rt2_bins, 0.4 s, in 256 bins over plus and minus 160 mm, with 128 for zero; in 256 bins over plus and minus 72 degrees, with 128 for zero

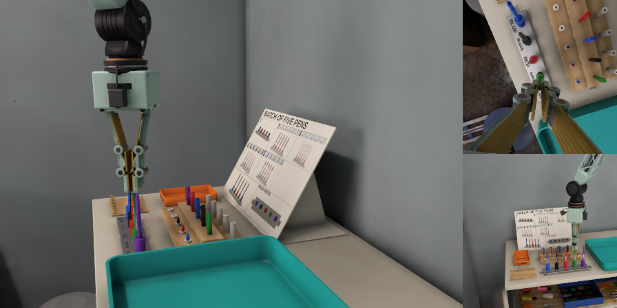R 520 -498 960, 0 0 -100, -45 -89 0, 6. Camera -449 -431 1223, 94 -28 -21, -29 -96 -1

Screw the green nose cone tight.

0 128 128 128 128 128 120 234
